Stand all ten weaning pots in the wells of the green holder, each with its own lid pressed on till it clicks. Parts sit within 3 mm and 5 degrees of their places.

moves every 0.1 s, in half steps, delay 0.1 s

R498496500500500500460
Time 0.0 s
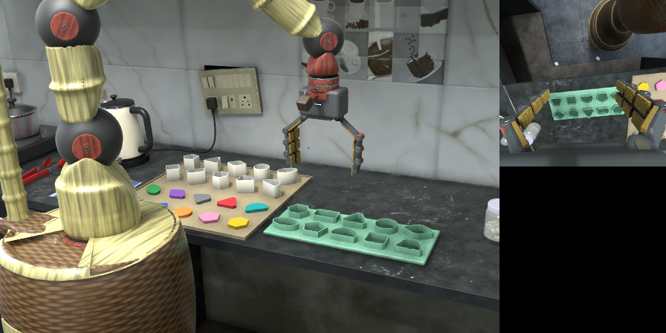C521 R534614544500600500415500553132e449485531

R494496503500498500460
R489496507500494500460
R470496521500484500500
R447496539500470500460
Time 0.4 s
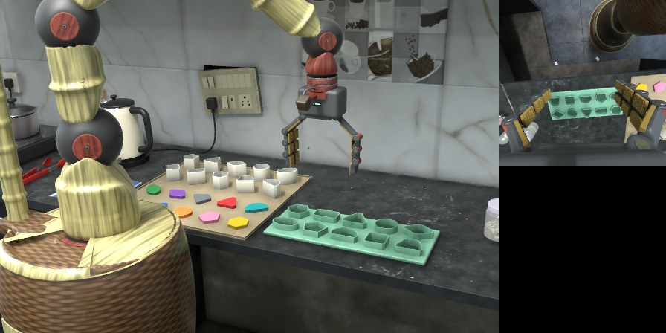C521 R532614546500600500412500548122e447484531

R425496559500456500460
R406496577502448500460
R395498584502444500460
R393498586502442502460
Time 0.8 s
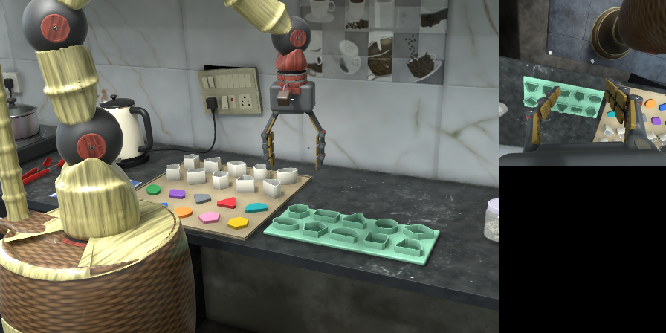C521 R514614562501600500401501514086e435482532

R393496586500440502463
R395498588502440502500
R395506588502442502500
R393516586502442504500
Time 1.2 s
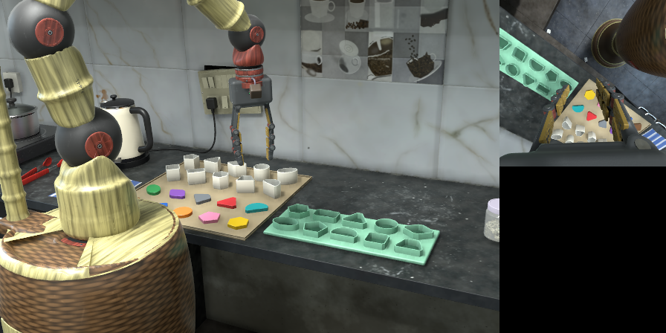C521 R492615581502600499404501471050e425481532

R393532586502442504500
R395550586502442504500
R395564588502440504500
R395572588502440504500
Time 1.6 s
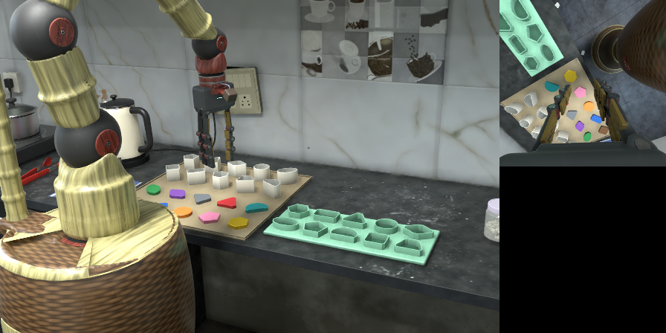C521 R469625600502600499425500434050e426483539

R395576586502442504500
R395576586504442504500
R395574586504442504500
R397574583504442504500
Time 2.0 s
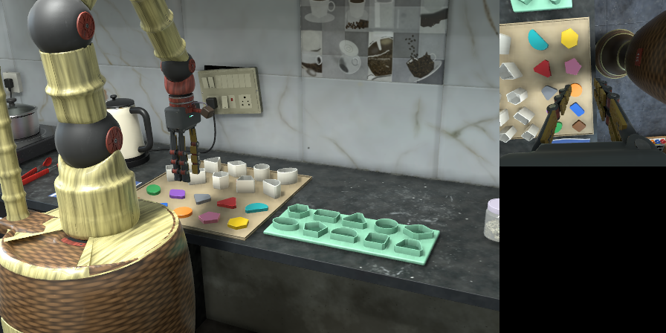C521 R447641619502600499460499408050e426489559

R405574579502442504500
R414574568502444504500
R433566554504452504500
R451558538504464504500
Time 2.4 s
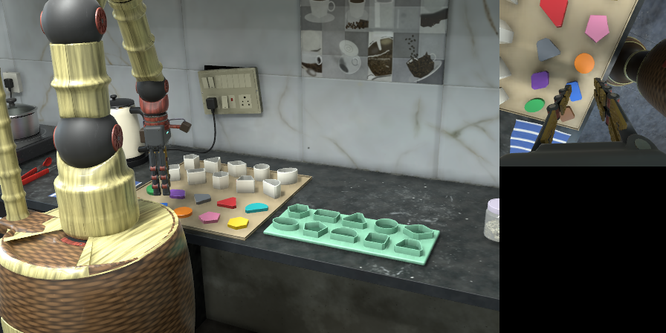C521 R429657634501600499498499400050e422500578

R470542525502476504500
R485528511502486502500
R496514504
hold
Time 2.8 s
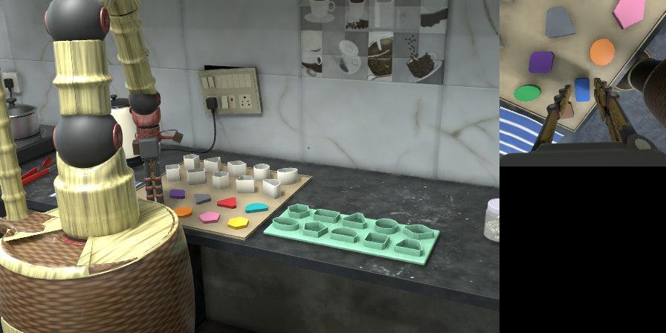C521 R425664638501600499511499401050e420505585

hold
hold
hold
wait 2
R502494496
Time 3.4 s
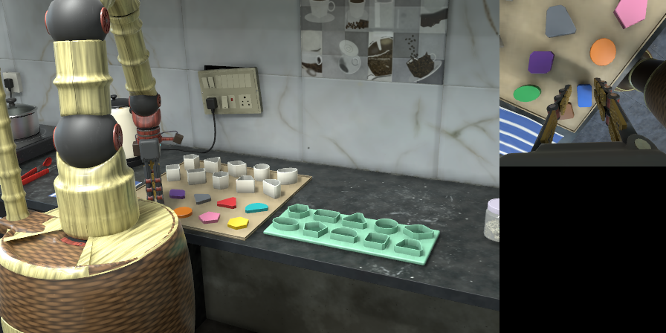C521 R425664638500600500511500401050e420505585

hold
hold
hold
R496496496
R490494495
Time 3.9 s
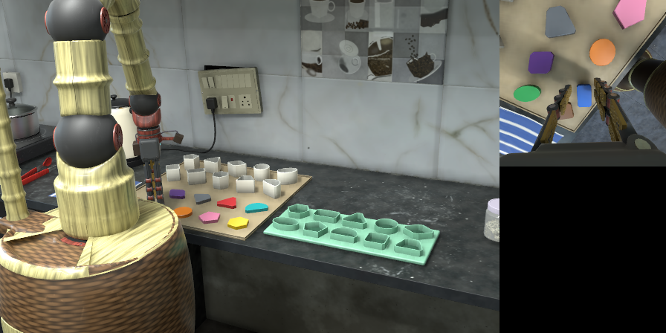C521 R425664638500600500510500401050e420504584

R479494494
R473494490
R471496491
R475496492
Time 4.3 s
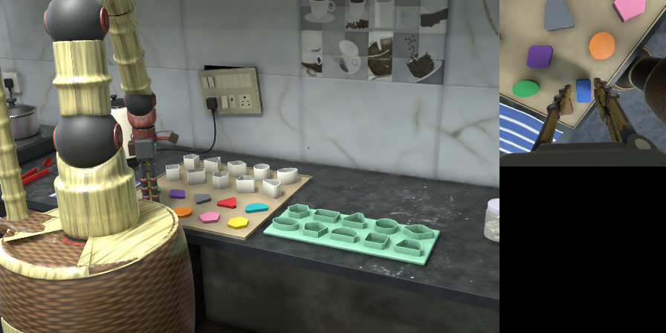C521 R420663637501600500510500401050e417504583

R484498495500502502500
R492498497
hold
hold
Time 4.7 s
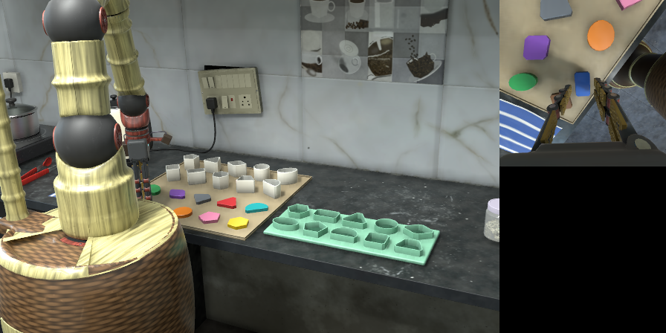C521 R417663636500600500510500400050e416504583

hold
R502498498500500500496
R504500500
R504502502
R504506502
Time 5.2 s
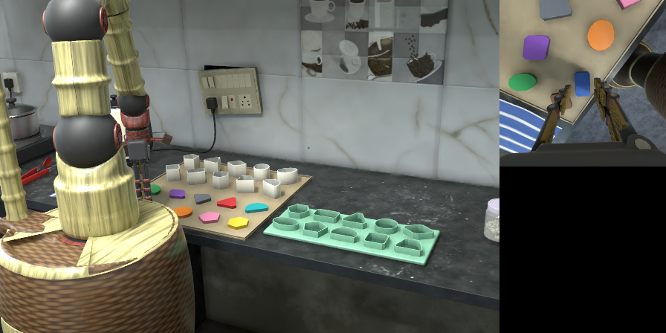C521 R417664637500600500510500400050e417504584

R504514500
R502520498
R500518496
R500512496
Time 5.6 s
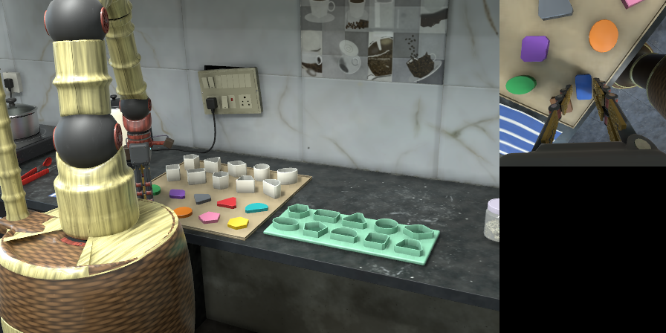C521 R418668637500600500509500400046e417507587

hold
hold
hold
hold
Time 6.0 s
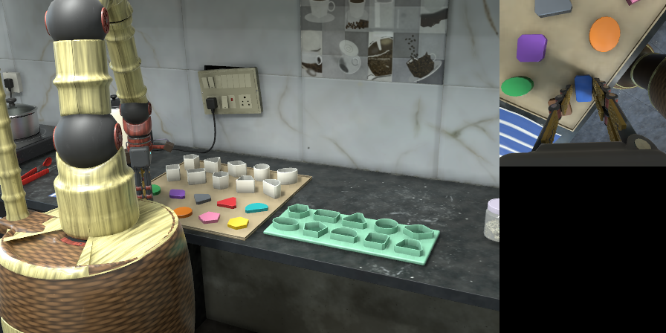C521 R418669637500600500510500400046e417507588

R500498498500500500480
hold
hold
R502496498
hold
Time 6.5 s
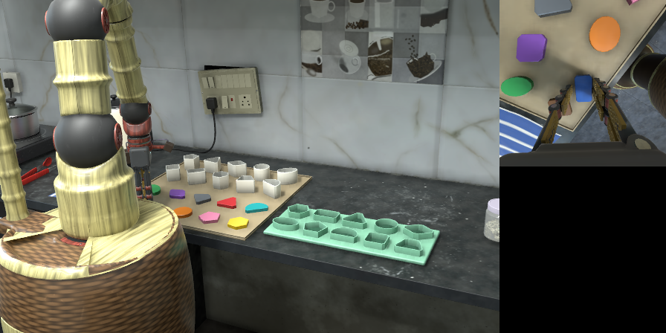C521 R418669637500600500510500400045e417508588

hold
hold
hold
hold
